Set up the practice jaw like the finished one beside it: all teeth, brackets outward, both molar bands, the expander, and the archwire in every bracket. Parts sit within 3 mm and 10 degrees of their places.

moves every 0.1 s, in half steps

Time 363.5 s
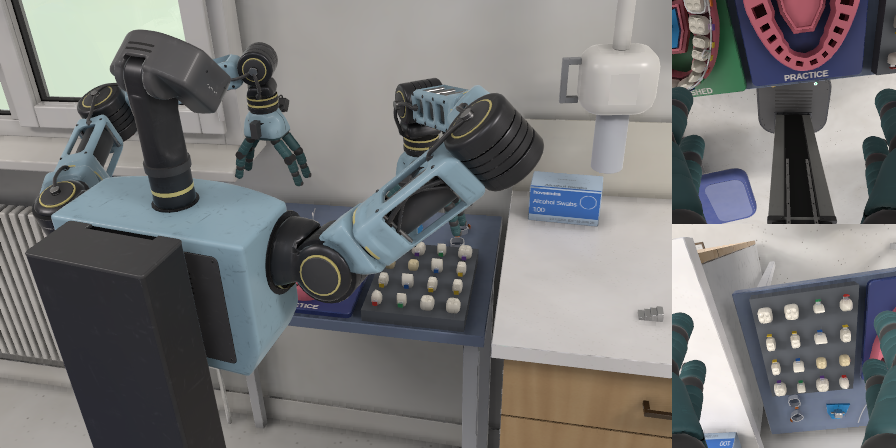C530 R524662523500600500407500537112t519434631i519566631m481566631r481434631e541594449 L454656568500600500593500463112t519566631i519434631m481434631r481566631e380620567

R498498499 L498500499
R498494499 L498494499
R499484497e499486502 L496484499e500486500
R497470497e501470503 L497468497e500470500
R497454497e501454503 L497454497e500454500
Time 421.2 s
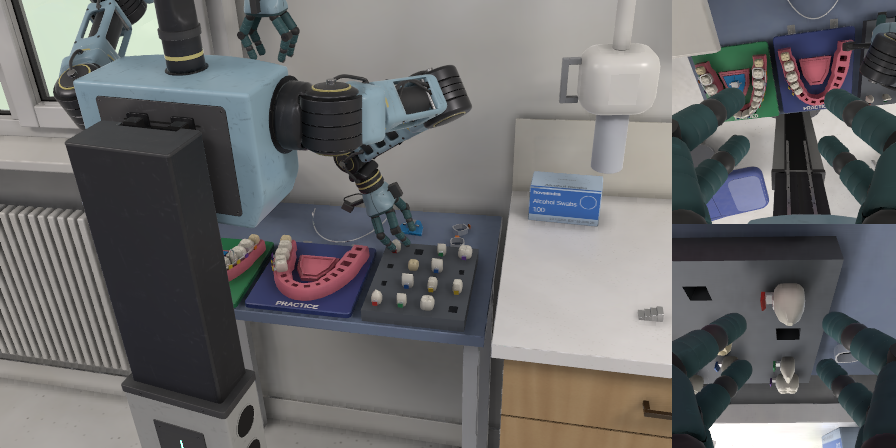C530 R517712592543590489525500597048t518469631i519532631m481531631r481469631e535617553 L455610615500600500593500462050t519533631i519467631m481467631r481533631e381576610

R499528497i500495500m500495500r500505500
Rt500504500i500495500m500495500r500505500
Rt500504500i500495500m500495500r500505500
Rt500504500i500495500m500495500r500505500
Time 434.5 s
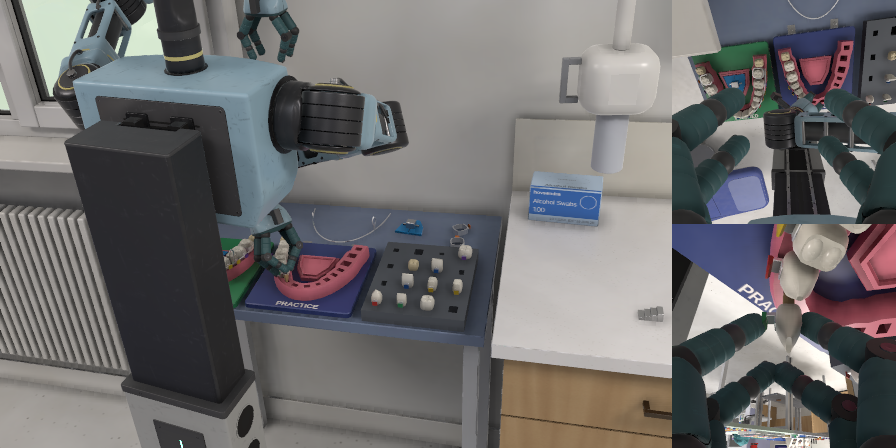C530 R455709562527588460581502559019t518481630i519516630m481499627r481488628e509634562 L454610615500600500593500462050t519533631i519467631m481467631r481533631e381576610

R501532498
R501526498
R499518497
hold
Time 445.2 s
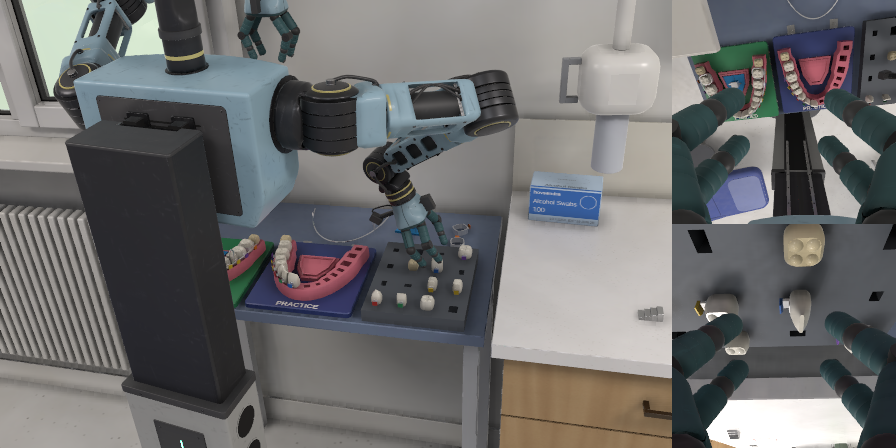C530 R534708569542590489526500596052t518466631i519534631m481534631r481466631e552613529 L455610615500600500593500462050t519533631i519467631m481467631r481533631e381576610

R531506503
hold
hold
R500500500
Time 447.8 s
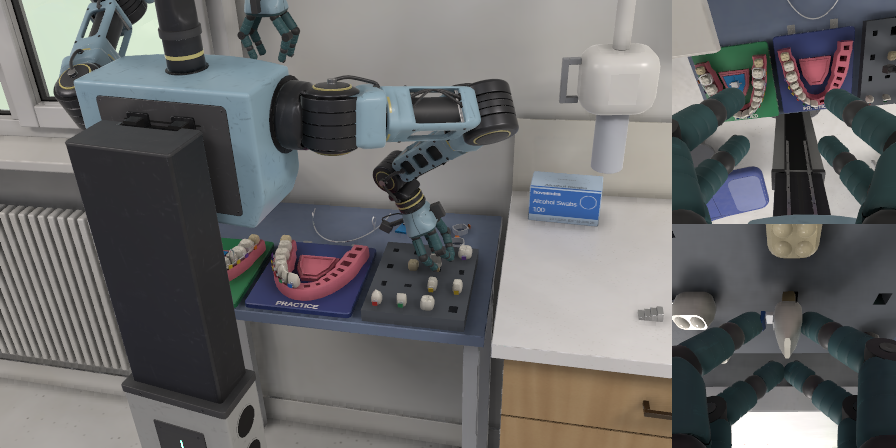C530 R538712570542590489524500597021t519480631i519517631m481507628r481494628e552616529 L455610615500600500593500462050t519533631i519467631m481467631r481533631e381576610

R450424490501494498500
R414436485501490498500t500507498i500488496m500498499r500502499
R380458478500486500500t500509497i500485495m500496498r500505498
R354480475498482499500t500510496i500483493m500494496r500507496
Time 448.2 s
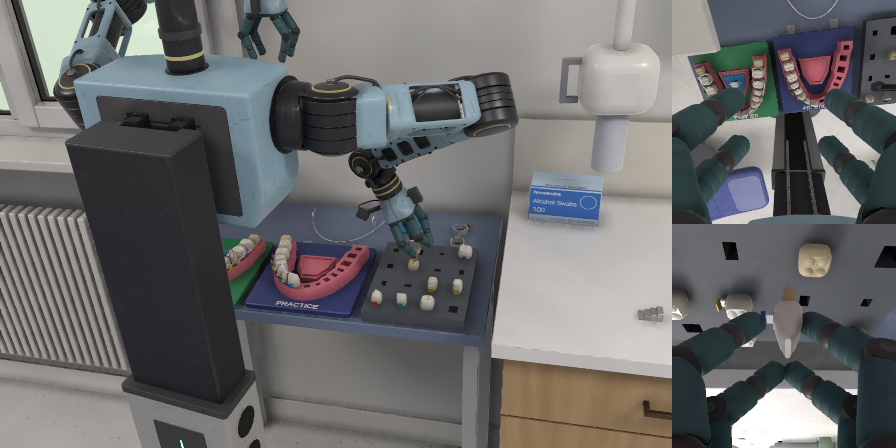C530 R523702567543590492518500598021t519480631i519517631m481507628r481494628e552613530 L455610615500600500593500462050t519533631i519467631m481467631r481533631e381576610

R338492471498480499500t500512496i500481492m500492496r500508496
R328498467500480500500t500513495i500479491m500490495r500510495
R327498467500478500500i500478490m500490495
R328500467499478502500
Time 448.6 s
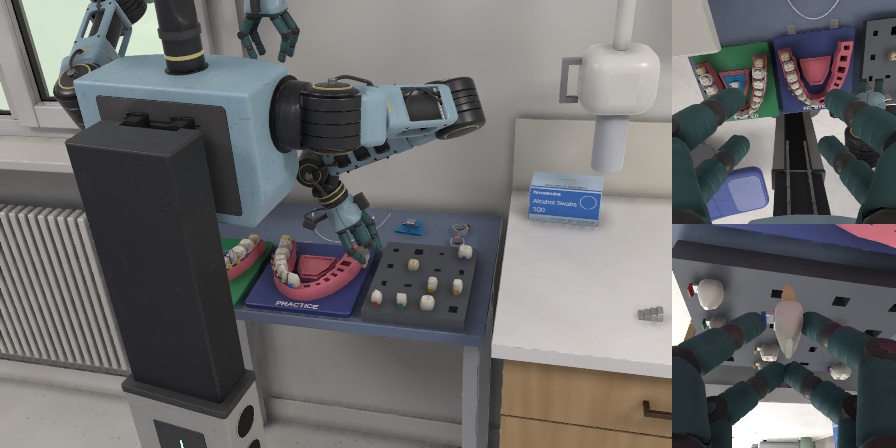C530 R496702563545589497506500600020t519481630i519517631m481506627r481494628e541620545 L455610615500600500593500462050t519533631i519467631m481467631r481533631e381576610

R333502467499480502500r500510495
R352508472499482502500
R381518476501486503500
R416522483501490503500
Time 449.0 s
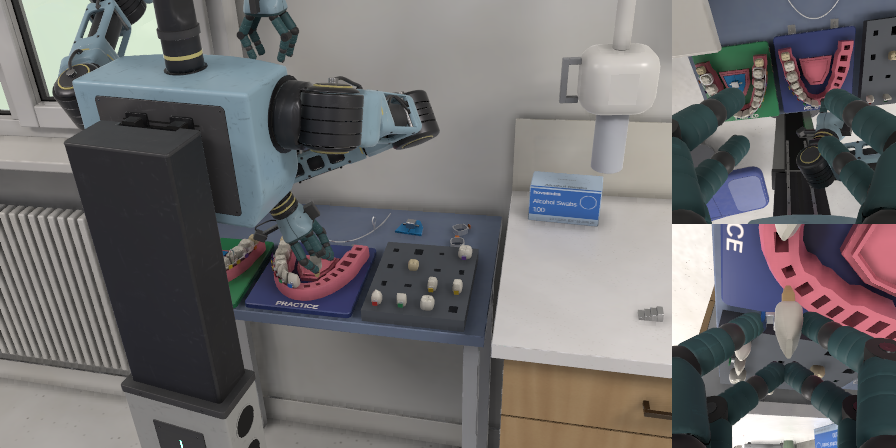C530 R473704559545589501496500600020t519481630i519517631m481506627r481494627e522629558 L454610615500600500593500462050t519533631i519467631m481467631r481533631e381575610

R451522488
R477516493
Rt500508498i500484494m500496499r500504498
R499504497t500505499i500490496m500501500r500499500
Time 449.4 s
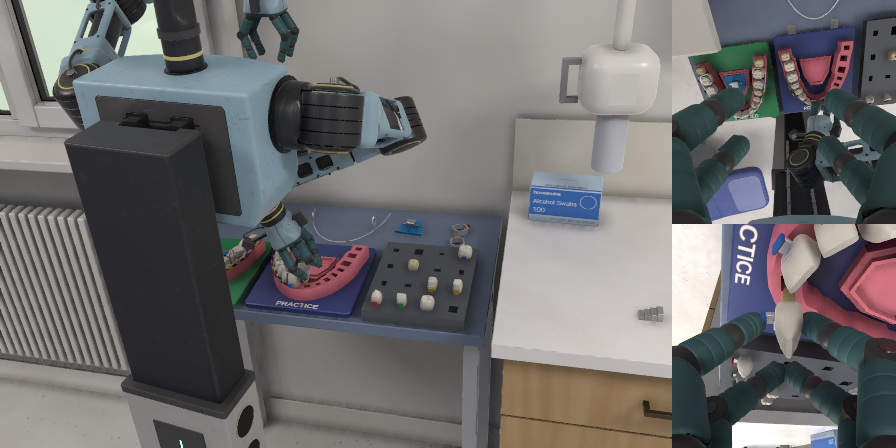C530 R468706558544590502495500600021t519480630i519517631m481506628r481494628e516632560 L454610615500600500593500462050t519533631i519467631m481467631r481533631e381576610

hold
hold
hold
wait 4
R503502499498498499500
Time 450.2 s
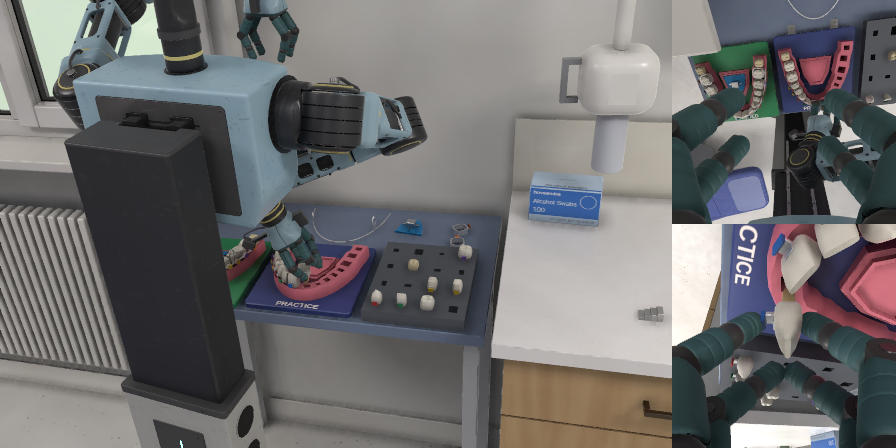C530 R468706558544590502495500600021t519480631i519517631m481508628r481493628e516633559 L454610615500600500593500462050t519533631i519467631m481467631r481533631e381576610

R503506499496498499500
R503516499
R501524498
R501530498
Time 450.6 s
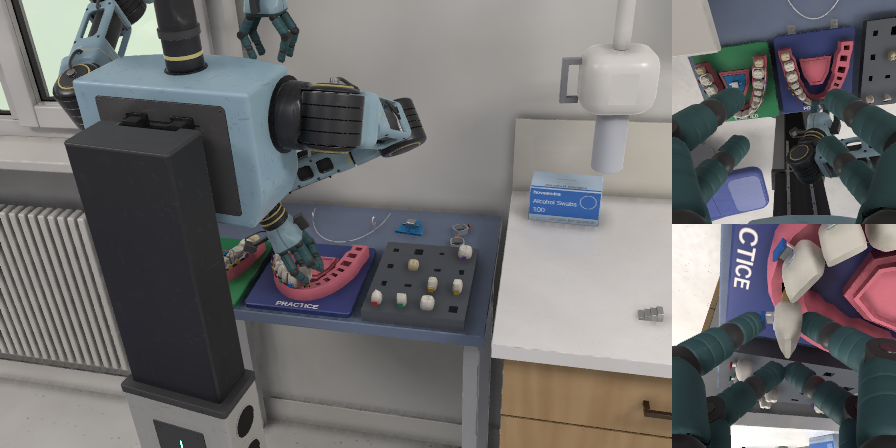C530 R469709558545590501494502600021t519480631i519517631m481508628r481493628e516633559 L454610615500600500593500462050t519533631i519467631m481467631r481533631e381576610

R501532498
R501526498499500502500
R499518497
hold
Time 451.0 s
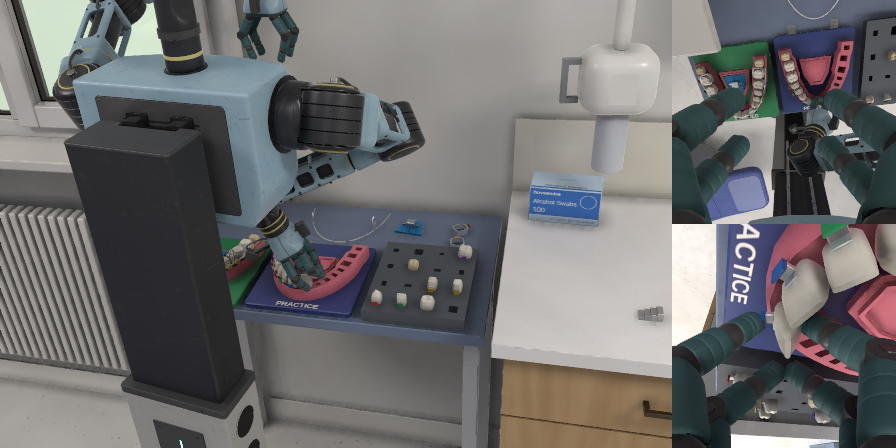C530 R469713558544590501494502600021t519480631i519517631m481508628r481493628e515635559 L454610615500600500593500462050t519533631i519467631m481467631r481533631e381576610

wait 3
R501500498t500503499i500495498
R501502498t500499500i500499500
R501500498t500498500i500502500m500502500r500498500
R501496498t500496500i500504500m500505500r500495500
R501482498t500490500i500512500m500516502r500484502
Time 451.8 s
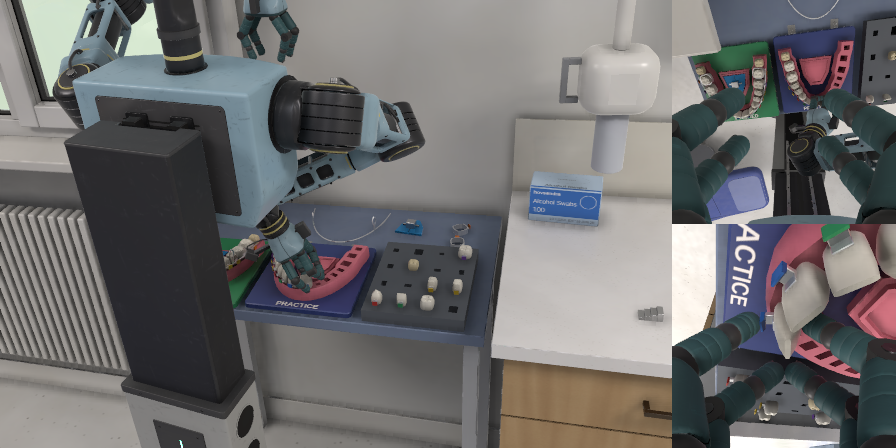C530 R469714558544590501494502600026t519477631i519519631m481509628r481491628e515635559 L454610615500600500593500462050t519533631i519467631m481467631r481533631e381576610

R503464497t500486500i500516500m500521503r500478503
R515450493501502498500t500491500i500512500m500519503r500480503
R534446485501506498500m500513502r500486502
R565458475501512496500m500508501
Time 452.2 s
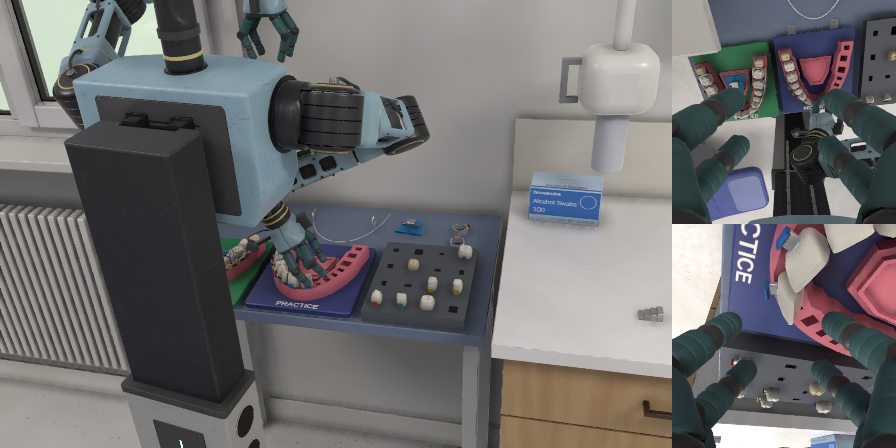C530 R471707558544590501495502600050t519466631i519532631m481529631r481471631e518632559 L454610615500600500593500462050t519533631i519467631m481467631r481533631e381576610

R600476463500518494500t500501500r500496500e589472457
R631494453500524494500
R649504445501528492500
R657512442501530492500
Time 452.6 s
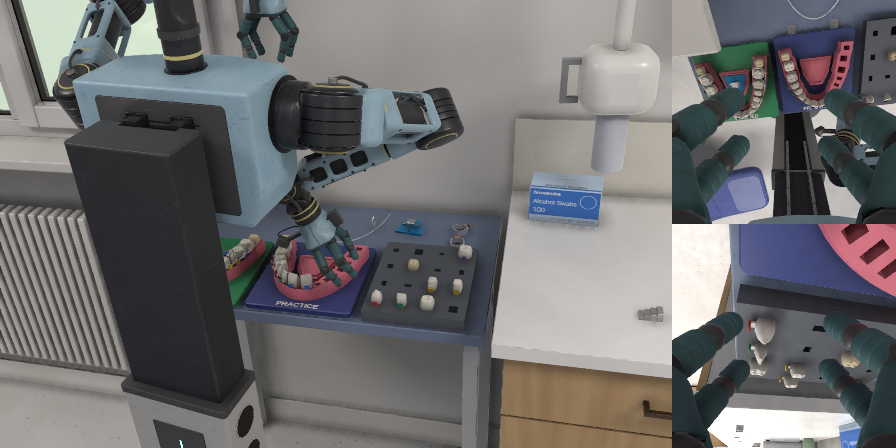C530 R490704551546589496507501600050t519467631i519533631m481533631r481467631e535626550 L454610615500600500593500462050t519533631i519467631m481467631r481533631e381576610

R652518444501528492500
R630520451500524494500
R601520459500520494500e558482409
R566516473e534498432
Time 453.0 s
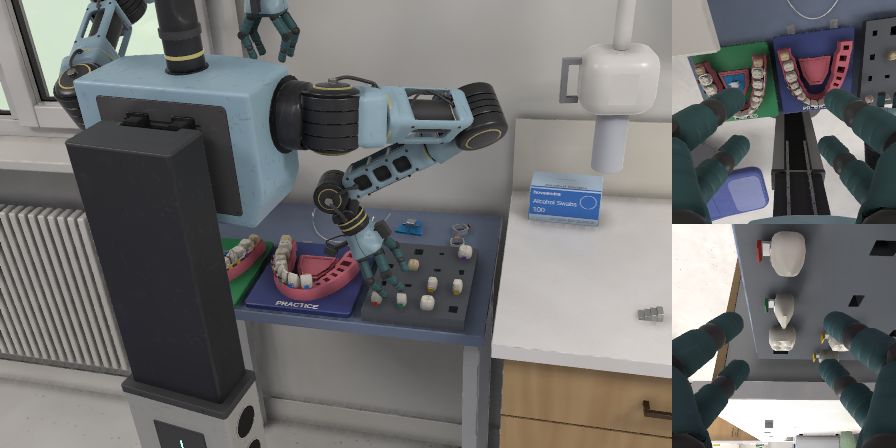C530 R512708543548587490521500598050t519467631i519533631m481533631r481467631e549620533 L455610615500600500593500462050t519533631i519467631m481467631r481533631e381576610

R538510484500508496500e520506454
Re509506476
hold
hold
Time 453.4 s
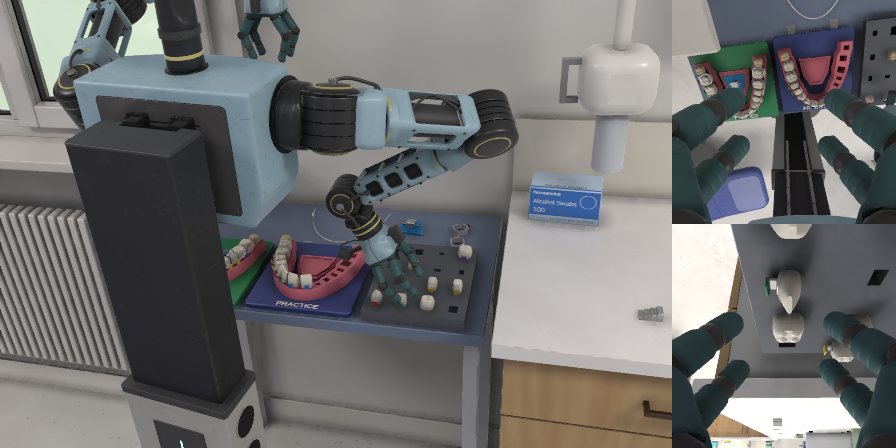C530 R517709541549586488525500597050t519467631i519533631m481533631r481467631e551621527 L455610615500600500593500462050t519533631i519467631m481467631r481533631e381576610

R499500497
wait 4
R496498499
hold
hold
hold
R498506499t500505500i500495500m500495500r500505500
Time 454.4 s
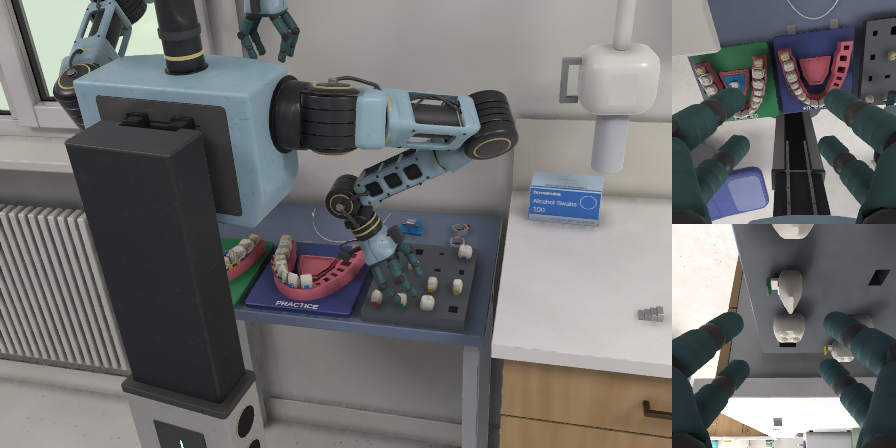C530 R517709541549586488525500597050t519467631i519533631m481533631r481467631e551621527 L455610615500600500593500462050t519533631i519467631m481467631r481533631e381576610

R497512501
R497526501t500505500i500495500m500495500r500505500
R496538499502500501500t500505500i500495500m500495500r500505500
R496538499t500505500i500495500m500495500r500505500
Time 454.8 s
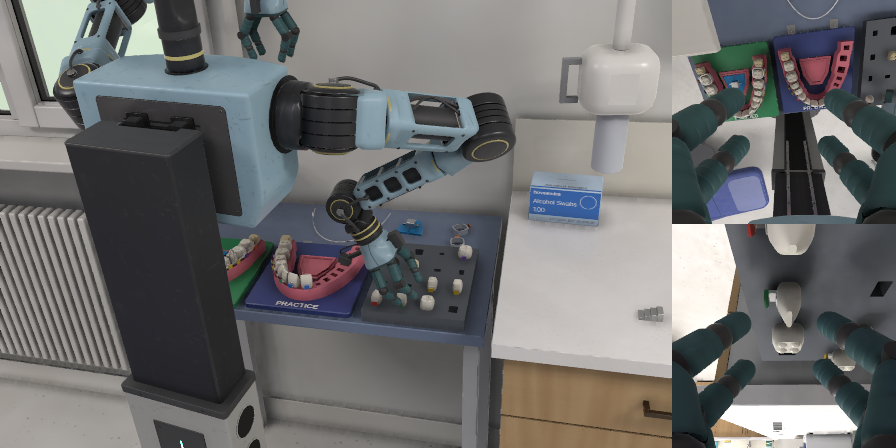C530 R517713541549586488525500597040t519472631i519528631m481528631r481472631e550623528 L455610615500600500593500462050t519533631i519467631m481467631r481533631e381576610

R498528499t500505500i500495500m500495500r500505500
R499516497t500505500i500495500m500495500r500505500
R499506497t500505500i500495500m500495500r500505500
Rt500505500i500495500m500495500r500505500
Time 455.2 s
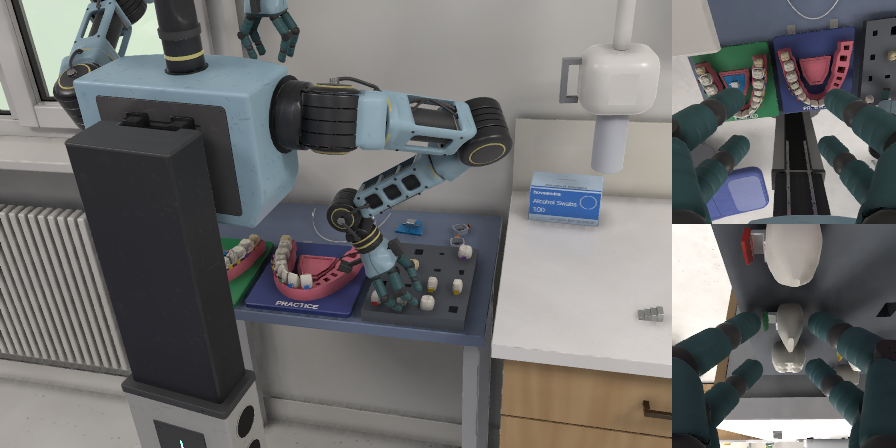C530 R517716541549586488525499597028t519478631i519523631m481523631r481477631e549625529 L455610615500600500593500462050t519533631i519467631m481467631r481533631e381576610

Rt500505500i500495500m500495500r500505500
Rt500505500i500495500m500495500r500505500
Rt499500500i500499500m500495500r500505500
Rt500499500m500495500r500505500
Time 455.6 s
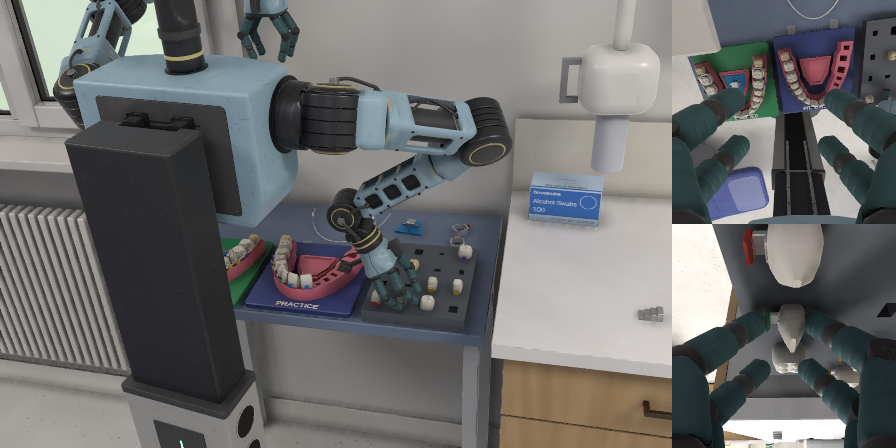C530 R517716541549587488525499597022t519482631i519520632m481517631r481483631e549625529 L455610615500600500593500462050t519533631i519467631m481467631r481533631e381576610

R498502499m500495500r500505500
R498498499t500502499i500497499m500499499r500501499
R498494499t500507498i500490497m500492497r500507497
R496476499t500512495i500482493m500486493r500514493
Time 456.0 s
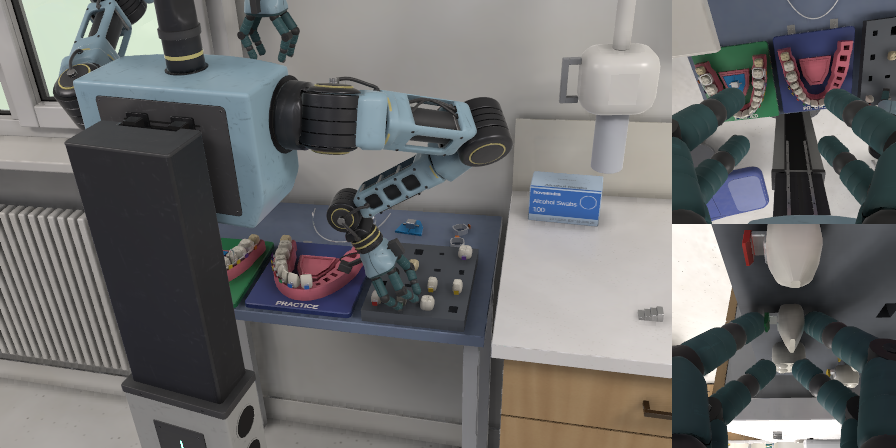C530 R517716541549587488524499597022t519482631i519519631m481513630r481487630e549625529 L455610615500600500593500462050t519533631i519467631m481467631r481533631e381576610

R493448502500498500500t500511496i500484494m500487494r500513494
R478426509500490500500t500506498i500490497m500497499r500503499
R454416519500478500500i500488496m500499500r500501500
R422426532498464499500t500508498i500486495m500497499r500503499
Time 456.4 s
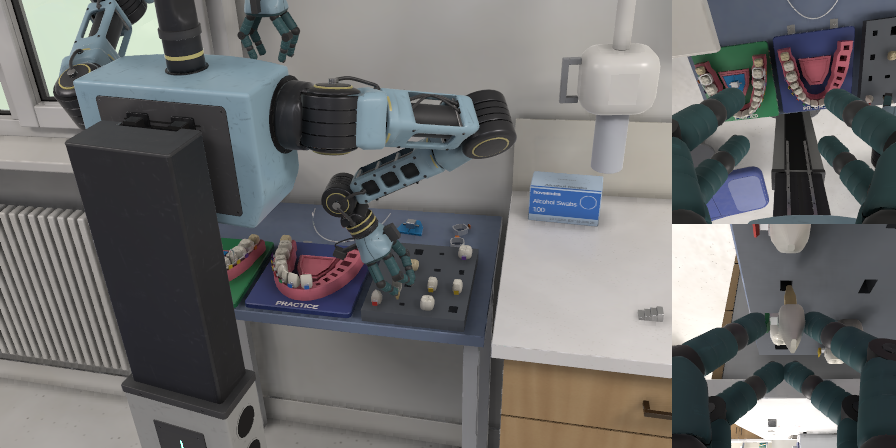C530 R514706543549587491520499598020t519483630i519519631m481507628r481493628e551621529 L455610615500600500593500462050t519533631i519467631m481467631r481533631e381576610

R388450548498448499500t500509497i500484494m500494497r500506497
R362474559498436499500t500511496i500482493m500492496r500508496
R347490564501430498500t500512495i500480492m500490495r500510495
R351504559500432500500t500513495i500478491m500489495r500511495
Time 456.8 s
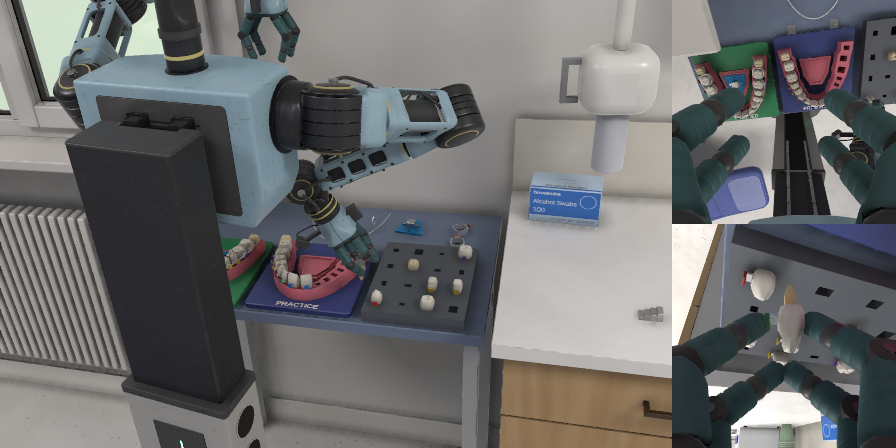C530 R495700552550586506487500599019t519483630i519518631m481506628r481494627e537624548 L455610615500600500593500462050t519533631i519467631m481467631r481533631e381576610

R367520552502440501500
R398530538501454503500
R433532524501470503500
R465526513501482503500
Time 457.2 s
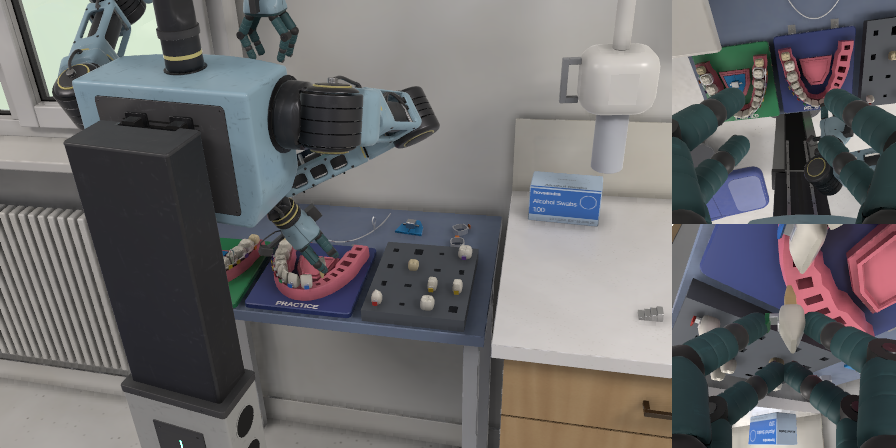C530 R476704560546586520460500592019t519483630i519518631m481505628r481494628e521629559 L454610615500600500593500462050t519533631i519467631m481467631r481533631e381575610

R485518505
Rt500511496i500481492m500492496r500508496
Rt500506498i500487495m500498499r500502499
R501500498500500500500t500505499i500490497m500501500r500499500
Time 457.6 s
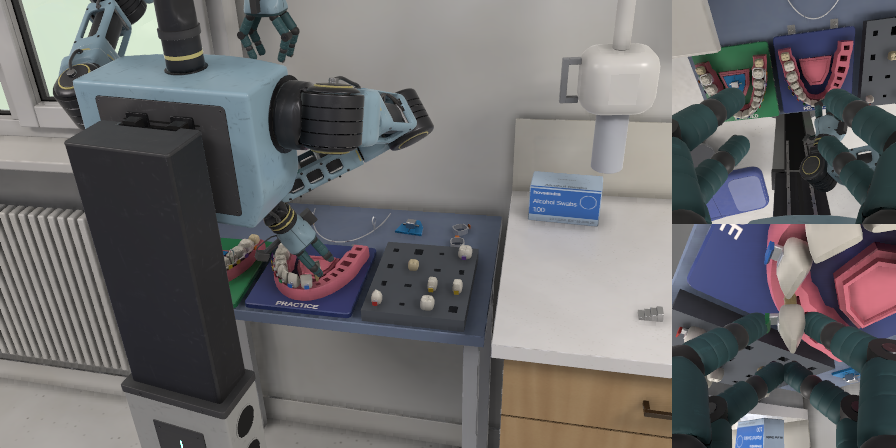C530 R474706561545587522456499590019t519483630i519519631m481506628r481494628e519630560 L455610615500600500593500462050t519533631i519467631m481467631r481533631e381576610

hold
Rm500499500r500501500
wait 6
R501498496
R501500496
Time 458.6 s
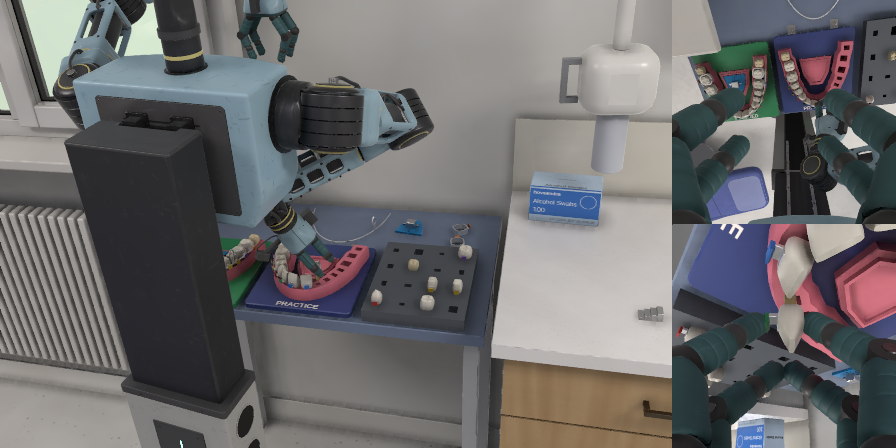C530 R474706561545587522456500590020t519482631i519519631m481507629r481493628e519629560 L454610615500600500593500462050t519533631i519467631m481467631r481533631e381576610

R502502494
R500506494501502498500
R500514494e498514495
R500524496
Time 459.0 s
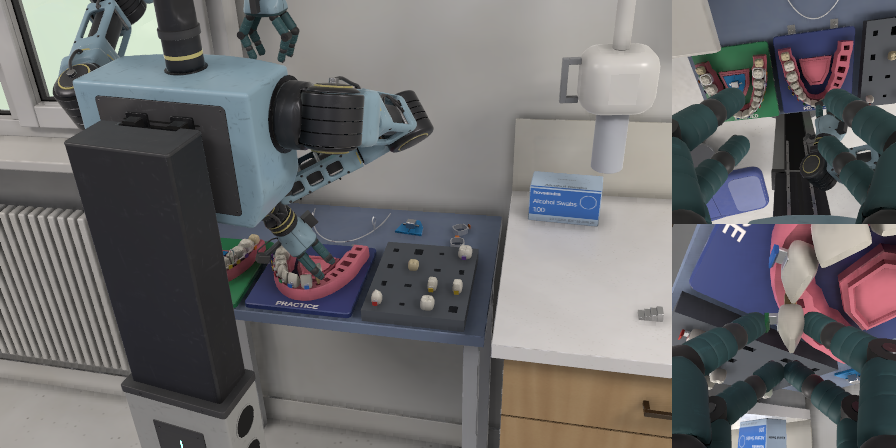C530 R474708560546586522457500590020t519482631i519519631m481507629r481493628e519630559 L454610615500600500593500462050t519533631i519467631m481467631r481533631e381576610

R501532496
R501534498
R501526498
R499516497t500508497i500487495m500497498r500503498
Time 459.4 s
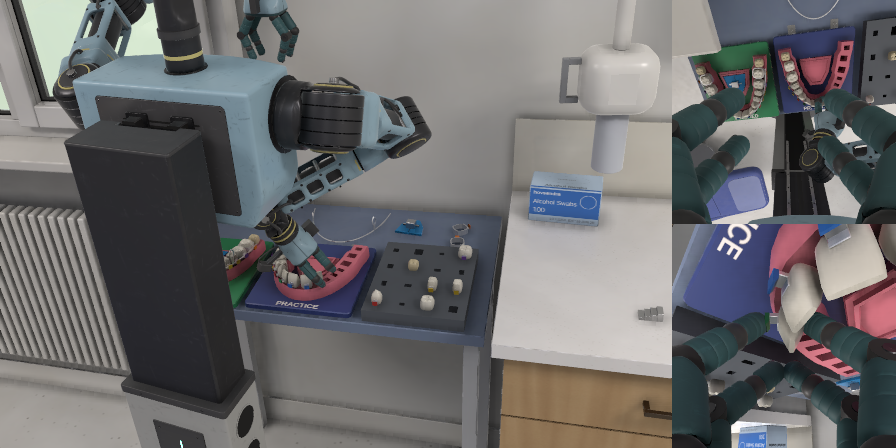C530 R475713560546586522457500590020t519482631i519519631m481507629r481493628e518633559 L454610615500600500593500462050t519533631i519467631m481467631r481533631e381576610

Rt500506498i500490496m500499499r500501499
hold
hold
hold
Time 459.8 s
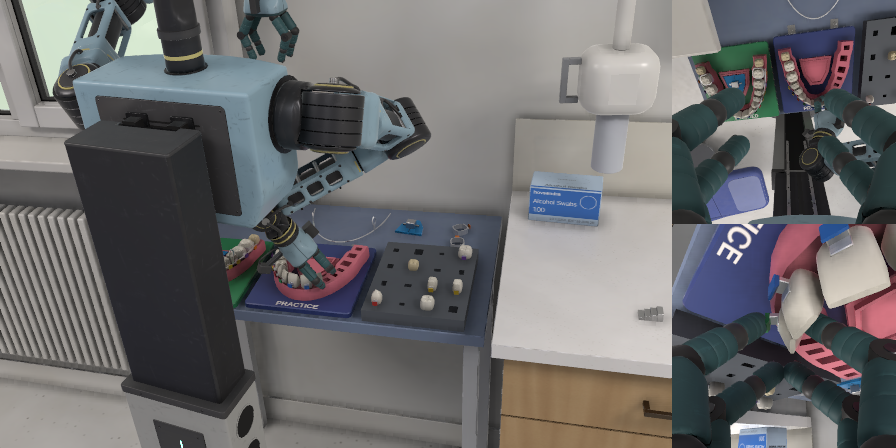C530 R475713560546586522457500590020t519482631i519519631m481507628r481493628e517633558 L454610615500600500593500462050t519533631i519467631m481467631r481533631e381576610

R501502498t500503499i500495499
Rt500499500i500500501m500499500r500501500
Rt500498500i500502500m500502500r500498500
R499496497t500496500i500504500m500505500r500495500
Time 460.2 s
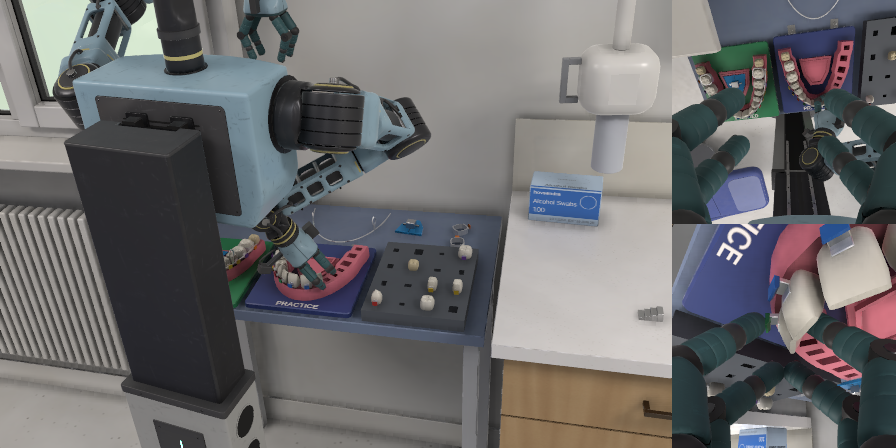C530 R475714560546586522457500590024t519481631i519521631m481508628r481492628e517633558 L454610615500600500593500462050t519533631i519467631m481467631r481533631e381576610

R501482498t500489500i500510499m500516501r500485501
R503464497502502501500t500483500i500519499m500525502r500476502
R514450490502510501500t500486501i500513500m500523503r500477503
R532448482499520502500t500492500
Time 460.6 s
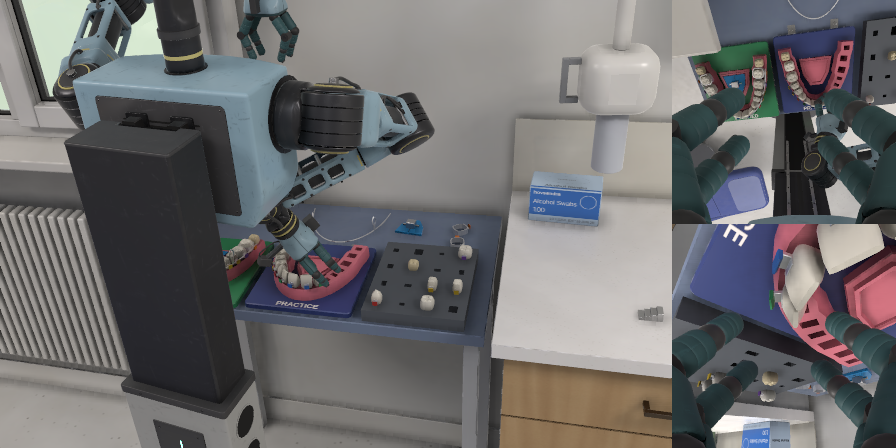C530 R476708560546586521460499592054t519465631i519535631m481530631r481470631e519631559 L454610615500600500593500462050t519533631i519467631m481467631r481533631e381576610

R563464468499540504500m500508501r500491501e572482463
R592488454498560506500m500504500e597488436
R614508441499574508500
R623520435499580508500
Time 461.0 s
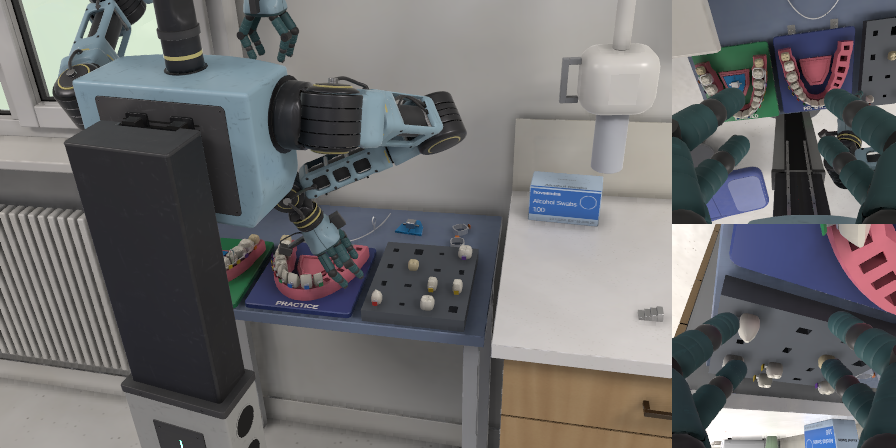C530 R491706552546589505492499600056t519464631i519536631m481535631r481465631e533628550 L454610615500600500593500462050t519533631i519467631m481467631r481533631e381576610

R608522440500572506500m500501500
R584520453500558504500
R552514470499536502500
R525506484500520500500
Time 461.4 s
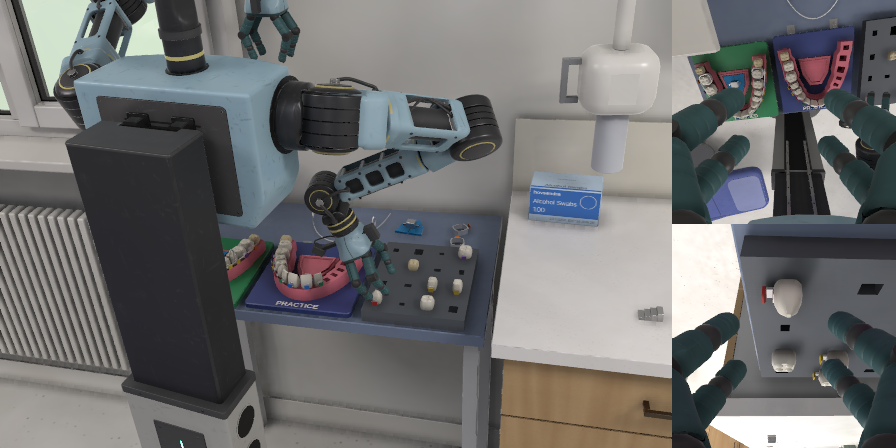C530 R504709544543590491523499597056t519464631i519536631m481536631r481465631e546625535 L455610615500600500593500462050t519533631i519467631m481467631r481533631e381576610

R509502493
hold
hold
hold
R499504497t500505500i500495500m500495500r500505500
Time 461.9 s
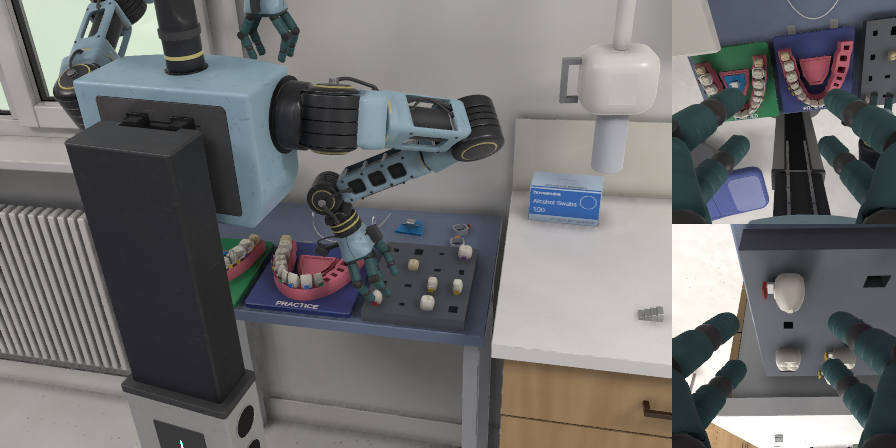C530 R505709544543590490525499597056t519464631i519536631m481536631r481465631e547625534 L455610615500600500593500462050t519533631i519467631m481467631r481533631e381576610

R499512497
R498526499t500505500i500495500m500495500r500505500
R498538499t500505500i500495500m500495500r500505500
R498536499t500505500i500495500m500495500r500505500
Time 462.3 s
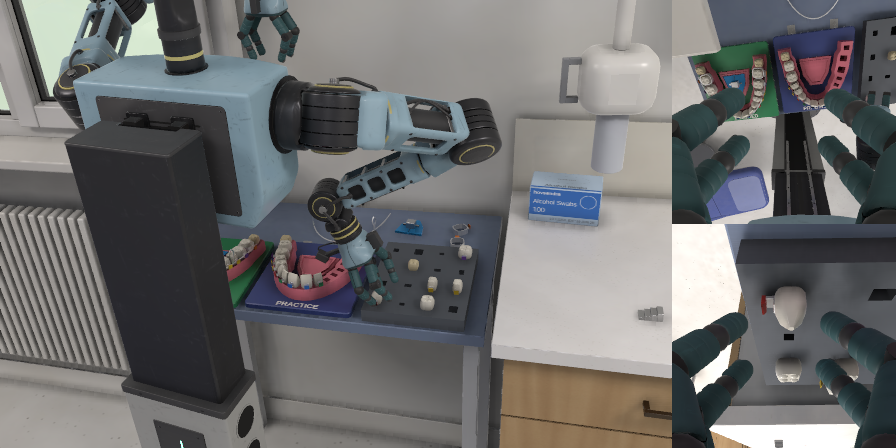C530 R505714544543590489525499597044t519470631i519530631m481530631r481470631e546627534 L455610615500600500593500462050t519533631i519467631m481467631r481533631e381576610

R498528499t500505500i500495500m500495500r500505500
Rt500505500i500495500m500495500r500505500
Rt500505500i500495500m500495500r500505500
R499502497t500505500i500495500m500495500r500505500
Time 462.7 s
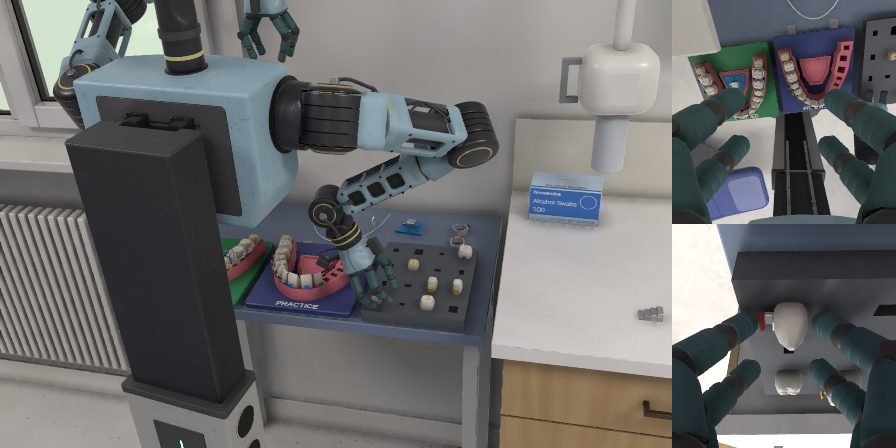C530 R505717544543590490525499597032t519476631i519525631m481525631r481476631e545629535 L455610615500600500593500462050t519533631i519467631m481467631r481533631e381576610

Rt500505500i500495500m500494500r500505500
Rt500505500i500495500m500495500r500505500
Rt500505500i500498500m500494500r500505500
Rt500499500i500500499m500495500r500505500
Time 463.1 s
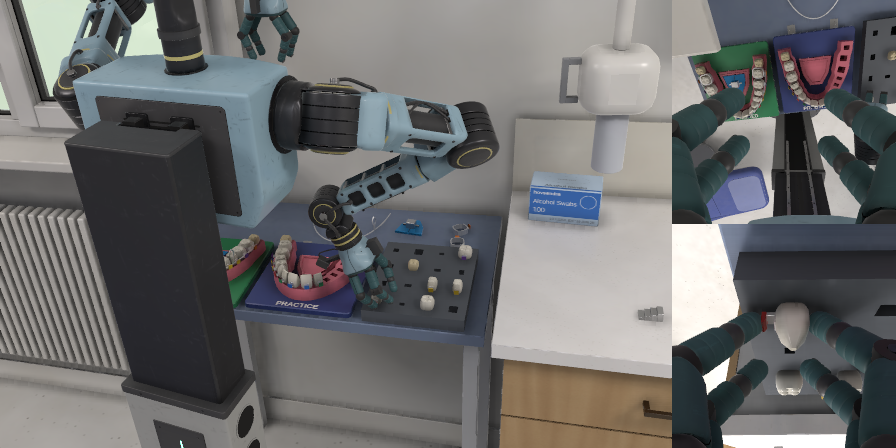C530 R505717544543590490525500597027t519480631i519523632m481518631r481481631e545629535 L455610615500600500593500462050t519533631i519467631m481467631r481533631e381576610

R500502500500500500500t500499500m500495500r500505500
R500500500t500503499i500495499m500497499r500503499
R498494499t500509497i500486496m500490496r500510496
R498476499500498500500t500515495i500479493m500483492r500516492
